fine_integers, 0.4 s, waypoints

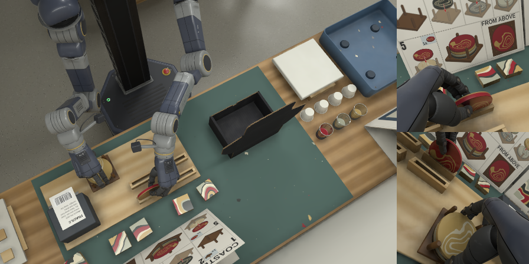R 475 -344 50, 2 -1 -100, 100 0 2, 83, tips 15 -1 125, 24 98 127, 6 97 125, -10 42 56, -22 42 51. L 629 -213 80, 0 -50 -87, -100 0 0, 8, tips 15 -35 125, 24 -58 126, 6 -58 126, -10 -41 66, -21 -39 59. Base. Camera 888 -237 1211, -29 21 -93, 51 86 3
47517,-34380,4998,22133,22063,78,8326,1519,-106,12549,2362,9768,12670,621,9673,12544,-1046,4222,5610,-2183,4171,5121,62943,-21350,8006,19283,-19242,5119,750,1540,-3533,12485,2414,-5788,12553,599,-5779,12583,-995,-4071,6593,-2148,-3886,5912,0,0,0

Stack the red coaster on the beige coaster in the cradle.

47467,-34459,4835,22221,22124,120,6841,1632,3281,12456,2265,8367,12881,622,7853,12444,-1068,4249,5575,-2103,4071,5189,62990,-21375,7770,19294,-19243,5108,0,1654,-4903,11991,2274,-5091,12328,615,-5138,12301,-994,-4074,6210,-2054,-4024,5561,-25,-31,1
